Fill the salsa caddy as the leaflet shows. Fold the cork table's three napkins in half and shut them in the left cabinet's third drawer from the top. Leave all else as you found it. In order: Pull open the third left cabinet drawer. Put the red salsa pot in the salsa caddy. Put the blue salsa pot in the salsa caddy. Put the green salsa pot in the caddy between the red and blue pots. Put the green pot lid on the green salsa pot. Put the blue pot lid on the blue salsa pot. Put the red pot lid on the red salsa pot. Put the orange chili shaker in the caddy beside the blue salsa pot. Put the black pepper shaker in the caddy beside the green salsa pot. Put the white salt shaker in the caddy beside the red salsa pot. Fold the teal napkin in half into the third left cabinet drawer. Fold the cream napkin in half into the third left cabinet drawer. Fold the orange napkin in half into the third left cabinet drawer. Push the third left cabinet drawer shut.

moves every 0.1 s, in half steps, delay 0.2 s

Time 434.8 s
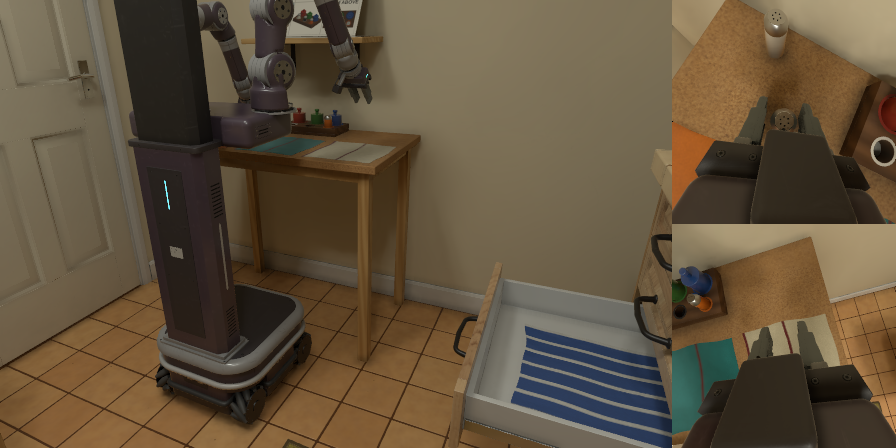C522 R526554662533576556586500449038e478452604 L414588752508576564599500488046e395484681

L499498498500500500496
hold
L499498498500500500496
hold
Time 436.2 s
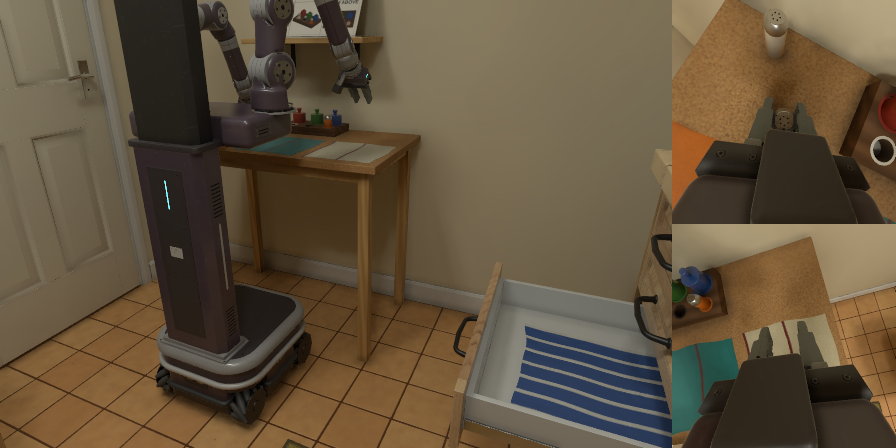C522 R526554662533577556586500449038e478452604 L414586752508577564599500487032e395483681

L548462475500510500500
L561476470500508500500
L567488468500508500500
L568492467502510499500
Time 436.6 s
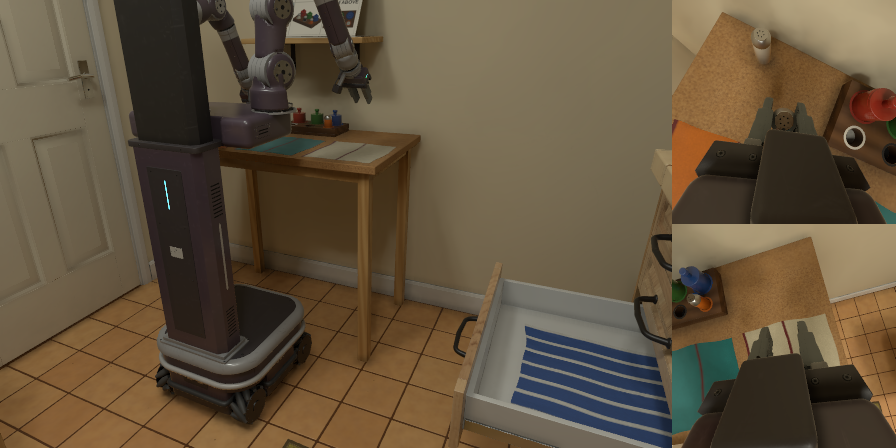C522 R526554662533576556586500449038e478452604 L420577749511577563599500483032e396476676

L568494467502512499500
L569494469499514498500
L570496470499516498500
L571496472500518500500
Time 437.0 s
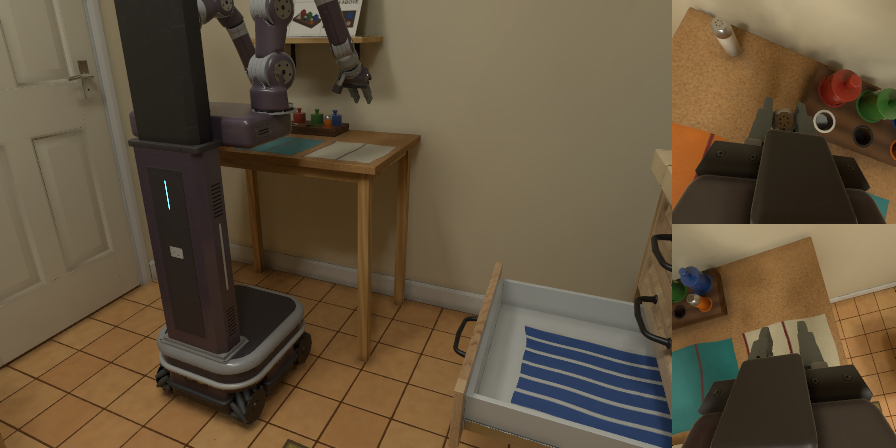C522 R526554662533576556586500449038e478452604 L437575742516576563597500475031e405474672

L571496472500516500500
L571496472500516500500
L573498476500516500500
L572498478499516498500
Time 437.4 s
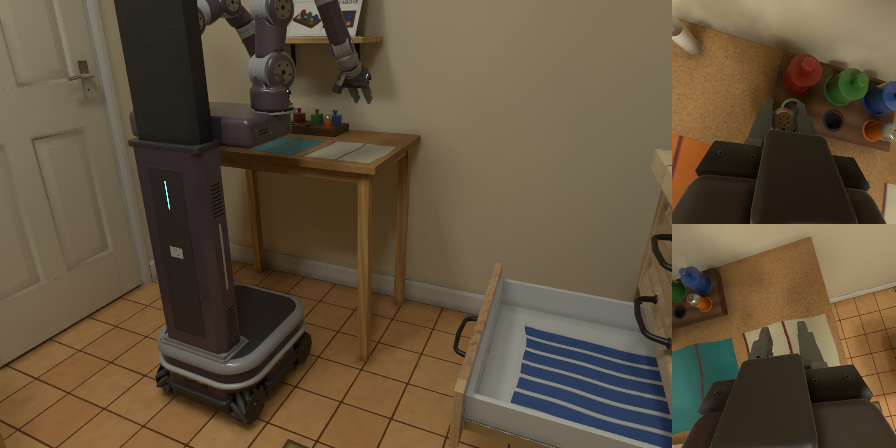C522 R526554662533576556586500449038e478452604 L450575737522577560594500465031e410475670

L573500485499514498500
L570502488501514497500
L556502493502510499500
L540500496500508500500
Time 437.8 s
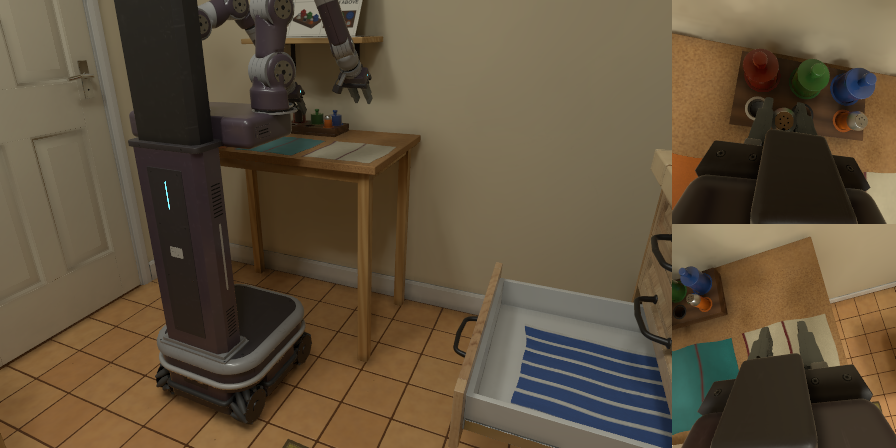C522 R526554662533576556586500449038e478452604 L465575733529577557590500455031e417477669

L519498498
L504498498
hold
L497498499
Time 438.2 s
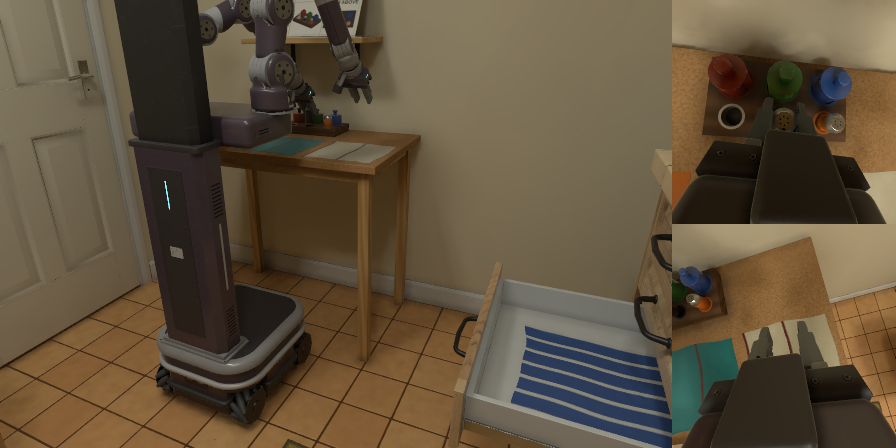C522 R526554662532576556586500449038e478452604 L475576732532577556587500450031e421479669

hold
hold
hold
L496498500
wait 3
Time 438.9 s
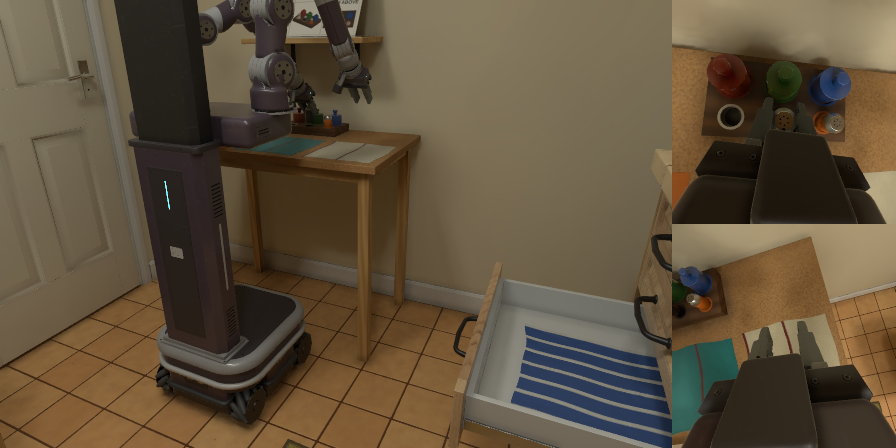C522 R526554662532576556586500449038e478452604 L475576732532577556587500450031e421480669

hold
L498502501
L498504501
L499506503
L498506501
L497506499
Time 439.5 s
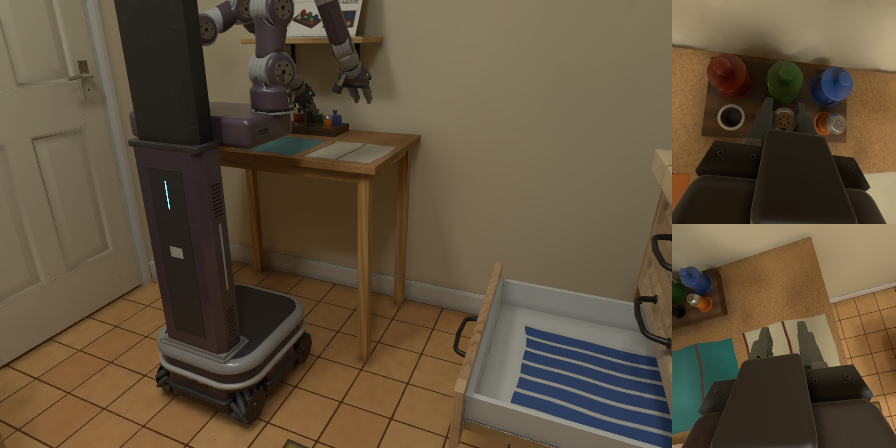C522 R526554662532576556586500449038e478452604 L475577732532577556587500450031e421480669

L497506499
L497508499
L497508499
L499506498
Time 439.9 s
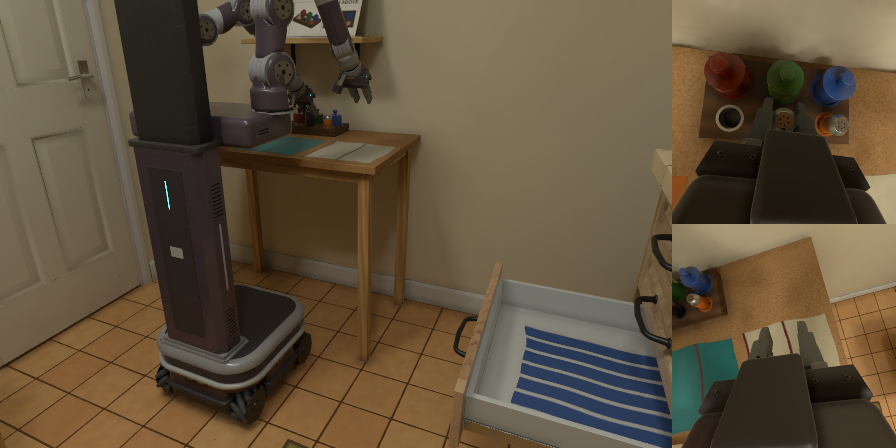C522 R526554662532576556586500449038e478452604 L475579732532577556587500450031e422482670

L499506498
L497508499
L497508499
L497506499
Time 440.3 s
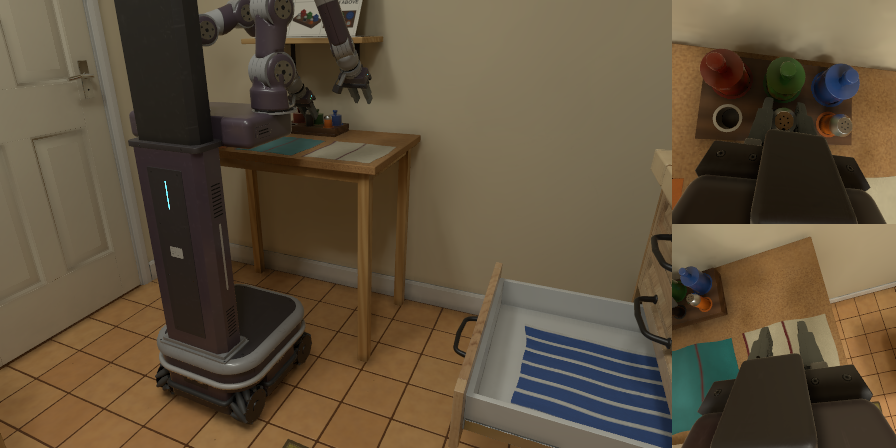C522 R526554662532576556586500449038e478452604 L475581732532577556587500450031e422483670

L497506499
L497508499
L497508499
L499506498
